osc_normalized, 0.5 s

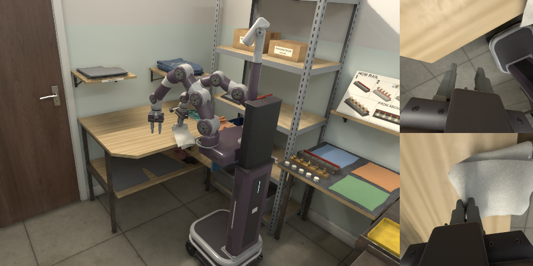R 527 51 894, 23 0 -97, -97 1 -23, 8. L 421 311 945, 1 0 -100, -64 -77 -1, 35. Base. Camera -1019 1169 1744, 69 -58 -43, -62 -78 6

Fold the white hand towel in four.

[0.360, -0.005, -0.171, -0.002, -0.169, 0.002, 0.90, 0.000, 0.000, 0.000, 0.000, 0.000, 0.000, 0.25, 0.000, 0.000, 0.000]
